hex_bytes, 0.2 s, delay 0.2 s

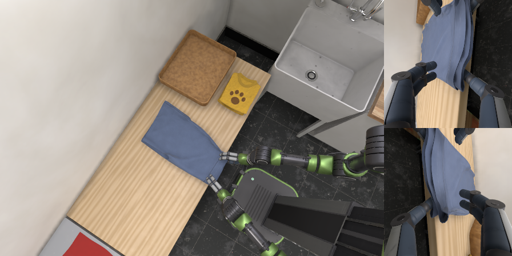R 168 1337 152, -88 46 8, -43 -87 25, 44, tips 0 -31 146, 12 30 147, -12 30 147. L 103 1337 42, -50 46 73, 43 87 -26, 43, tips 0 31 146, 12 -29 147, -12 -29 147. Base. Camera 1373, 0 97 24, 100 0 0

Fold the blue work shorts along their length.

7F081A82C800800800A6E8008008008008008008008008007ED7E982B800800800A89800800800800800800800800800800800800
